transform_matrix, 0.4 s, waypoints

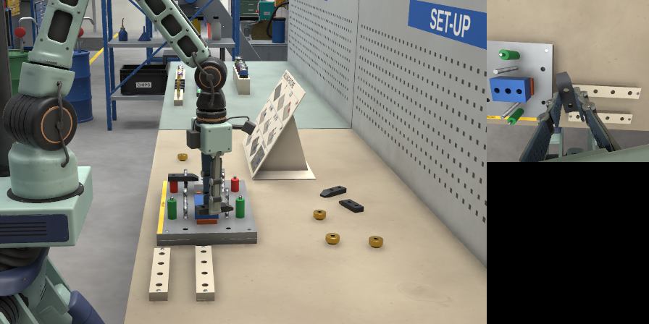R 368 62 123, 0 0 -100, 30 -95 0, 27. Base. Camera 312 -1302 630, 9 95 -29, 100 -9 1
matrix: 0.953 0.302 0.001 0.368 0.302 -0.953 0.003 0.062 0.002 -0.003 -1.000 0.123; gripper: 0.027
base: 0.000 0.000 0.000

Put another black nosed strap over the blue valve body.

matrix: 1.000 -0.008 -0.001 0.304 -0.008 -1.000 0.003 0.187 -0.001 -0.003 -1.000 0.150; gripper: 0.016
